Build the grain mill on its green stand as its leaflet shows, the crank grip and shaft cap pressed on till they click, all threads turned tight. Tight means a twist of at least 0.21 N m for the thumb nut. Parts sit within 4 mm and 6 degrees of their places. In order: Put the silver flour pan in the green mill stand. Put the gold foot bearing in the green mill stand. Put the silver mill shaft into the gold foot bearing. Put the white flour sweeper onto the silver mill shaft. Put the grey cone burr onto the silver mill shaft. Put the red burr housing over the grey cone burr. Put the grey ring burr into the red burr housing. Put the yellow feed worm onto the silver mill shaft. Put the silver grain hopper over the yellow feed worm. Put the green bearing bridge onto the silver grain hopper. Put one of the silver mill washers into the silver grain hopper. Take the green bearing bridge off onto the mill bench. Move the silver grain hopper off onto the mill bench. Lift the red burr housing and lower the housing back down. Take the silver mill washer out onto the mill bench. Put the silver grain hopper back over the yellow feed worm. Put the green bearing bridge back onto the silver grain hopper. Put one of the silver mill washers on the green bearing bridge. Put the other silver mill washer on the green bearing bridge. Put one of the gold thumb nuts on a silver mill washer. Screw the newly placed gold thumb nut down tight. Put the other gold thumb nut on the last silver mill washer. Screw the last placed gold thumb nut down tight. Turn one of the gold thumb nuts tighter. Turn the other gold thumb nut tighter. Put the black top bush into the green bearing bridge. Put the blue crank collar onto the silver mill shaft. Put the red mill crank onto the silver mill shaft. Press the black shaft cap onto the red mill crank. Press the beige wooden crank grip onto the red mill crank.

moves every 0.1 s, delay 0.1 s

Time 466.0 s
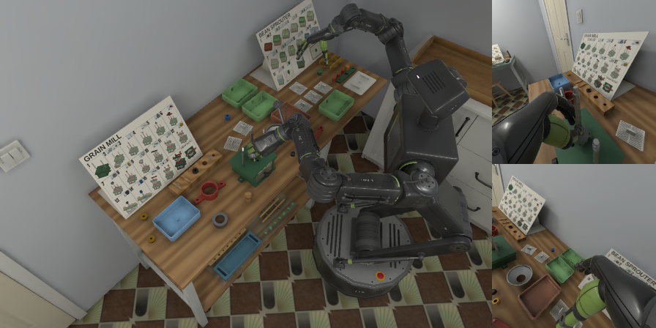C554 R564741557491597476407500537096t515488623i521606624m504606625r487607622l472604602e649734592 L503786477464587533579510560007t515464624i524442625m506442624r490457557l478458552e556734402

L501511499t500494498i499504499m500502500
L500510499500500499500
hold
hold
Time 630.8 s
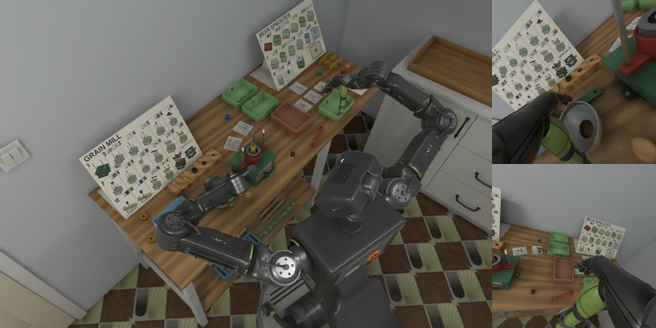C554 R576741498477597489460500592096t515488623i521606624m504605625r487606622l472604602e661734464 L471808437499600499574500433096t512517621i523386621m504383624r490457556l478458551e446732363

Ri495500500m501446465r502438471l505448498
Rm502460454r502448450l507438471
Ri498500500m502484466r503476452l505461452
Rl502488465
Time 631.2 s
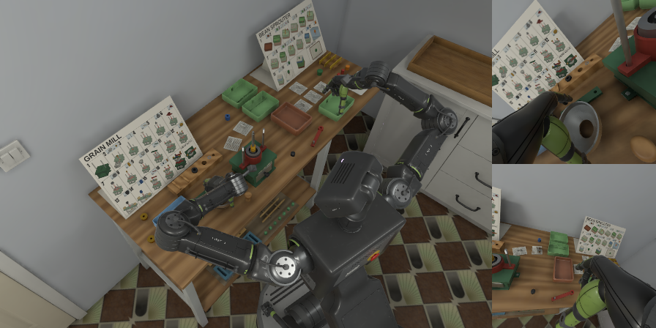C554 R576741498477597489460500592073t515488623i516604624m505548591r489544593l477550598e661734464 L471808437499600499574500433096t512517621i523386621m504383624r490457556l478458551e446732363

Rm501499495l500501484
hold
R496502496500502501500t500511501i500489501m500500499r500500499l500501497 L500496499
R489507492501506502500 L500490499
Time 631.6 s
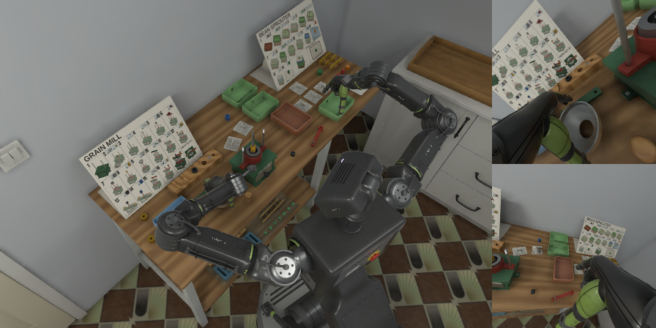C554 R576741498476597489460500592071t515488623i515605624m507544575r490540567l478539561e661734464 L471808437499600499574500433096t512517621i523386621m504383624r490457556l478458551e446732363

R481512488501510503500t500507501 L500484498
R475517485501514504500i500498500 L500479498e502489495
R471520483501516505500t500502500 L497474496501501500500e501486488
R470521482501516505500 L494469493502501499500
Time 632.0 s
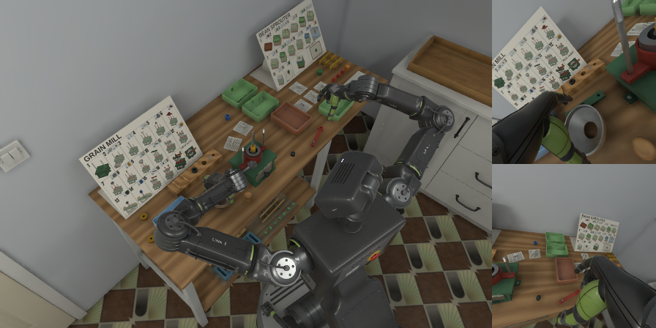C554 R567748493470595495477498597056t515498625i515594625m506544574r490540566l478539560e659734465 L471800437499600499574500433096t512517621i523386621m504383624r490457556l478458551e446729361

R470521481501517505500 L489465488502501497500
R469521481501517505500 L485462484503501496500
R469522481501517505500 L482458482504502496500
R470522482501517506500e455487514 L480458481504502496500
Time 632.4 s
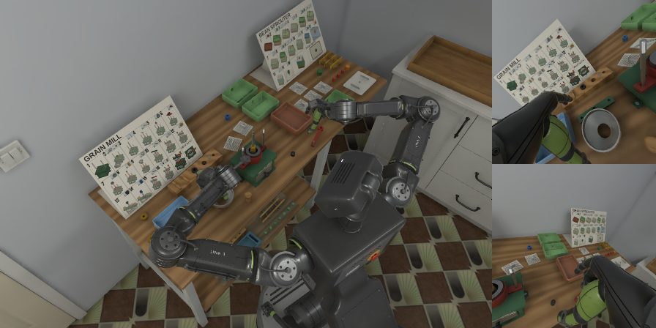C554 R553758486464593505502496600054t515500624i515594625m506544574r490540566l478539560e647729472 L466785432503600503573500431096t512517621i523386621m504383624r490457556l478458551e445726348

R469522482501517506500e449487513 L480457481504502496500e502501459
R470521482501517505500 L481457481504502496500
R470521482500516505500e441490506 L481457481504501496500
R470522482500516506500e440485498 L481458481504501495500
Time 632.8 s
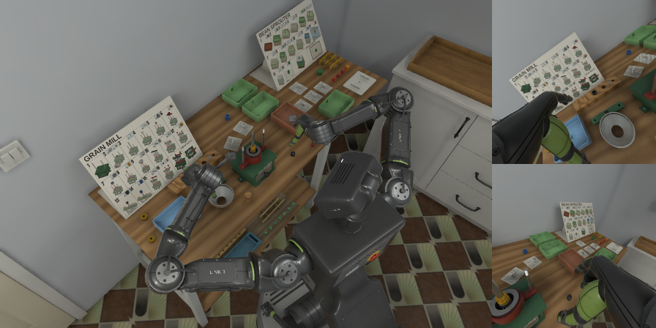C554 R539768479459590516527495596054t515500624i515594625m506544574r490540566l478539560e625724477 L457766424510599510571500429096t512517621i523386621m504383624r490457556l478458551e446727331

R470521482501517506500e439482492 L482458481504502496500
R470521482501517505500e438483486 L482458481504502496500
R471521483501516505500e440486481 L484462484504502496500
R471521483501516505500e442491478 L487468487503501497500
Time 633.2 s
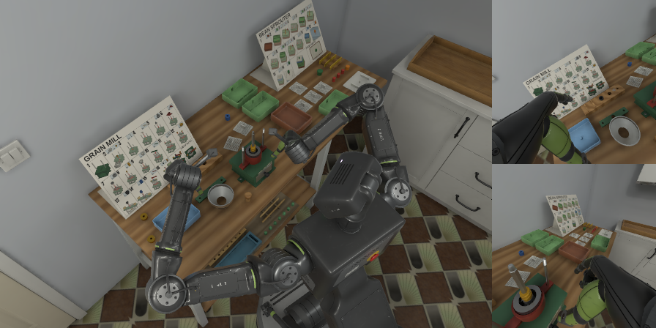C554 R527777472458587526548497588054t515500624i515594625m506544574r490540566l478539560e598718474 L450750417516598515569500428096t512517621i523386621m504383624r490457556l478458551e448729321

R475518485500515505500e451502481 L493478491502501498500
R480516488500512504500 L498490496
R487510492500508503500
R495503497
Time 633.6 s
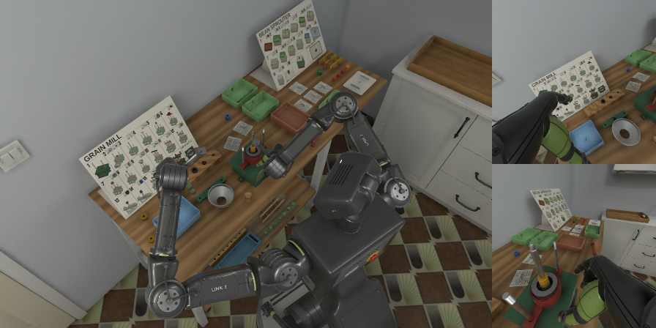C554 R515786466459584537567500574054t515500624i515594625m506544574r490540566l478539560e577718467 L445741413520596518568500427096t512517621i523386621m504383624r490457556l478458551e448729319

R501500499
hold
hold
hold
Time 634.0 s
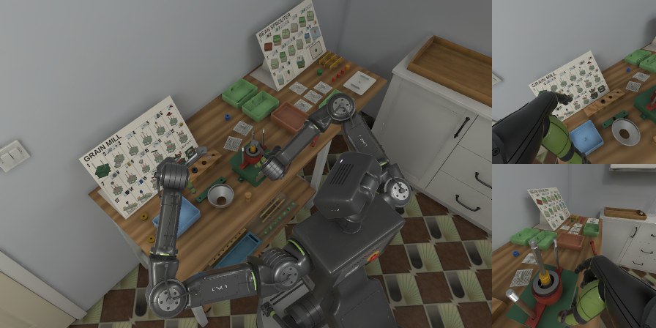C554 R514787465459583537568501573054t515500624i515594625m506544574r490540566l478539560e574719466 L445741414519596518568500427096t512517621i523386621m504383624r490457556l478458551e448729319

hold
R502498500 L502499501
hold
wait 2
R496501505
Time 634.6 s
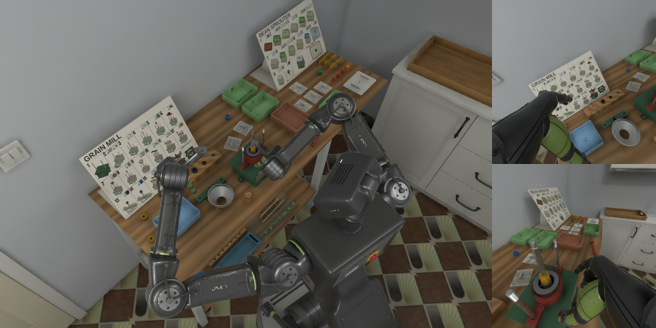C554 R514786465459583537568501573054t515500624i515594625m506544574r490540566l478539560e574719466 L446741414519596518568500427096t512517621i523386621m504383624r490457556l478458551e448729319

R491504510
R488507514
R487508515
R488507514
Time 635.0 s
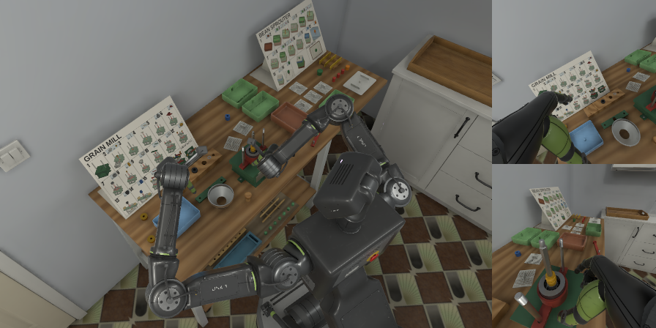C554 R511788469459583537568501573054t515500624i515594625m506544574r490540566l478539560e573721466 L445741414519596518568500427096t512517621i523386621m504383624r490457556l478458551e448729319

R490505512500500500500
R493504509
R495503506
R496502504
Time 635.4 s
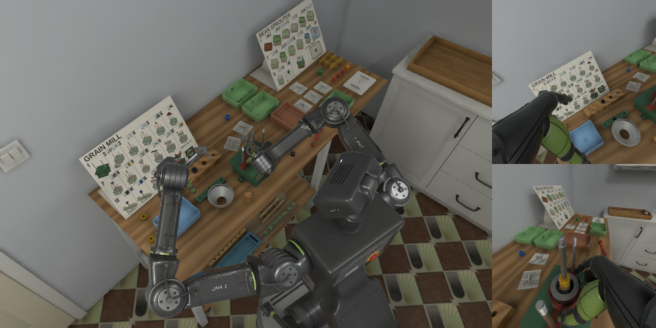C554 R506791474460584537568501573054t515500624i515594625m506544574r490540566l478539560e571724466 L445741414519596518568500427096t512517621i523386621m504383624r490457556l478458551e448729319

R497501504
hold
R500500501
hold
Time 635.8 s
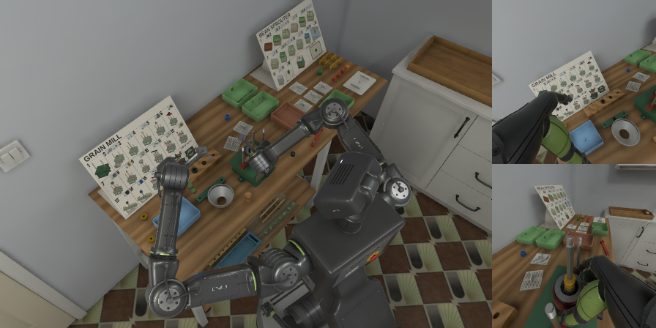C554 R504792476459584537568501573053t515500624i515594625m506544573r490540566l478539560e570725466 L446741414519596518568500427096t512517621i523386621m504383624r490457556l478458551e448729319

Rm500500502
R500500500t500505500i500494500
R499500500
R498501500t500505500i500494500m500500501
Rt500505500i500494500
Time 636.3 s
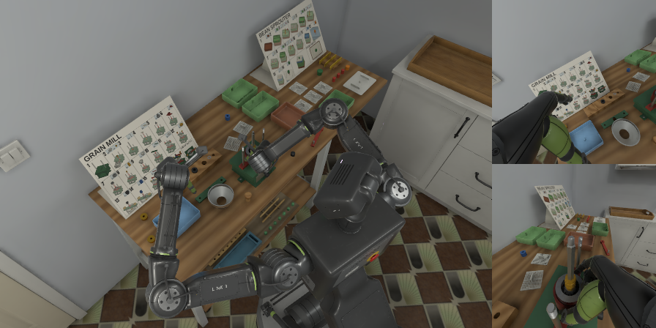C554 R504792476460584537568500573049t515502624i515590625m507544573r490540566l478539560e570725466 L446741414519596518568500427096t512517621i523386621m504383624r490457556l478458551e448729319

Rt500499500i500494500
Rt500509500i500490500r500500499l501500499
Rt501520499i501481499m500500498r500500497l501500497
Rt502529497i502473497m500500497
Rm500500497r500500497l501500497
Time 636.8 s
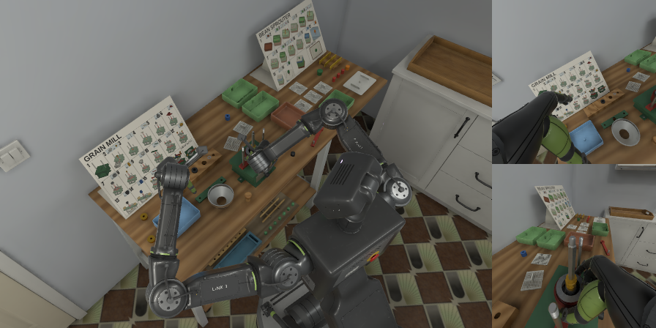C554 R503792476460584537568500573044t515506624i515585625m507544572r490540565l479539559e570725466 L446741414519596518568500427096t512517621i523386621m504383624r490457556l478458551e448729319

Rt501528497i502472496m500500497r500500497
R501499500m500500497r500500497l500500498
R501497500m500500497r500500497l500500498
R501495500
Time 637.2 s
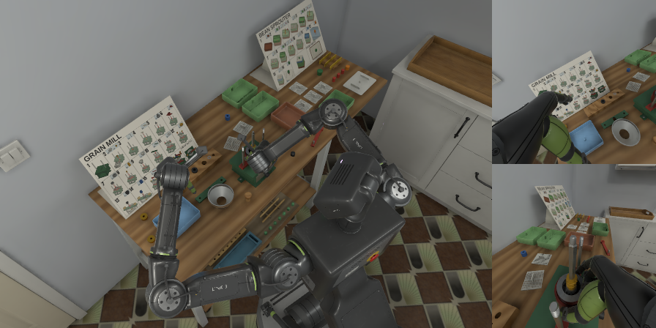C554 R503792476460583537568500573043t515507624i514586625m507544568r490540561l479539556e570725466 L445741414519596518568500427096t512517621i523386621m504383624r490457556l478458551e448729319

R501492500m500500497r500501497l500501498
R501489499
R501486499
R502482499i504471496m500501498r499501499l500501498
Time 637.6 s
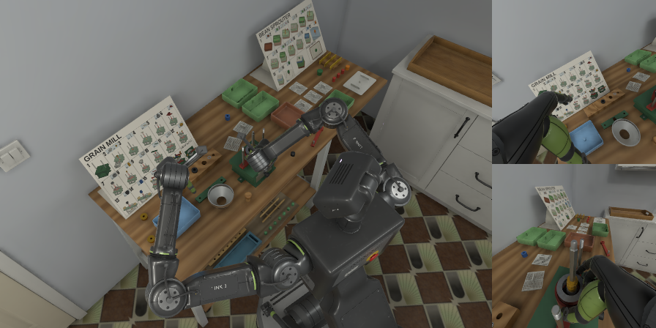C554 R503790476460584537568501573043t514507624i514586625m507544565r491540558l479540553e570724465 L445741414519596518568500427096t512517621i523386621m504383624r490457556l478458551e448729319

R502479500
R501479500
R501478500r500501499l500501499
R501478500
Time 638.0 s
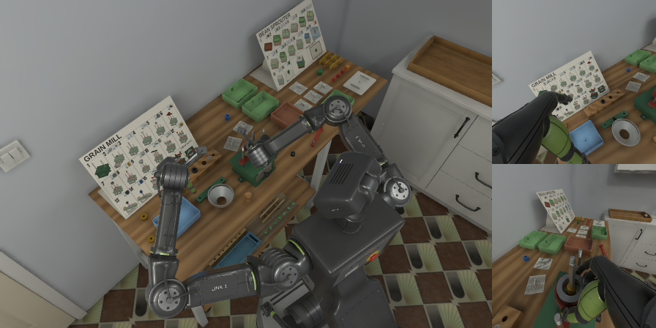C554 R503783476460584537568501573043t514507624i515585625m507545563r490541557l478541551e572720465 L445741414519596518568500427096t512517621i523386621m504383624r490457556l478458551e448729319

R502478499
R502479499
R501478500
R501482500
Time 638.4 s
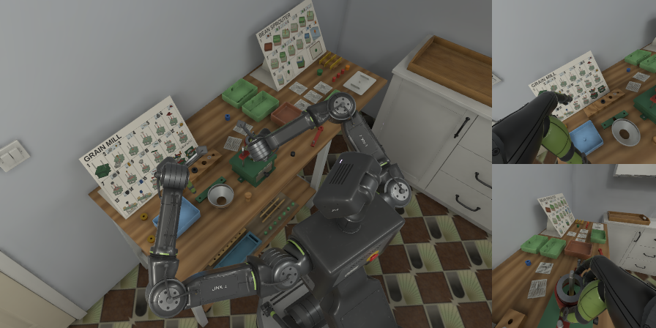C554 R503774476460584537568501573043t514507624i515585625m507545563r490542556l478542551e574715464 L445741414519596518568500427096t512517621i523386621m504383624r490457556l478458551e448729319

R502485500
hold
hold
R501498499
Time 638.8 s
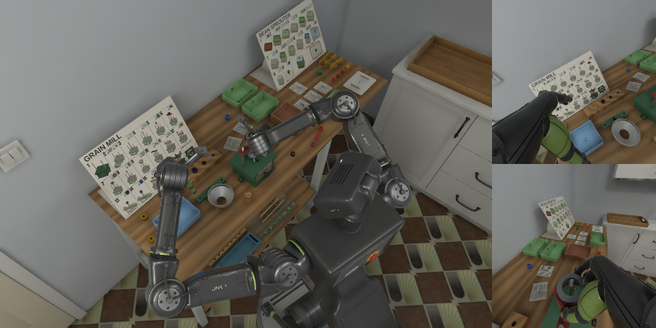C554 R503769476460584537568501573043t514507624i515585625m507545563r490542556l478542551e575713463 L445741414519596518568500427096t512517621i523386621m504383624r490457556l478458551e448729319

hold
R501497499
R502492500
R502485500
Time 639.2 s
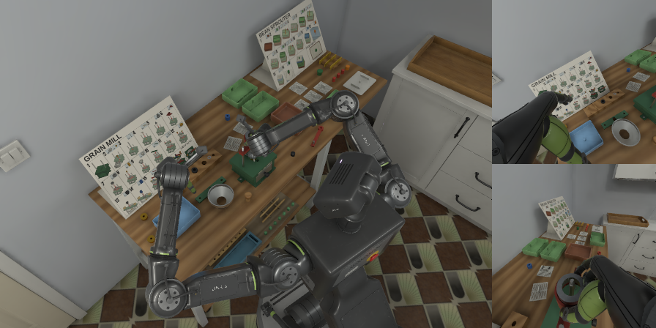C554 R503769476460584537568501573043t514507624i515585625m507545563r490542556l478542551e575713463 L445741414519596518568500427096t512517621i523386621m504383624r490457556l478458551e448729319

R502478500
R502475499
R502474500
R501473500
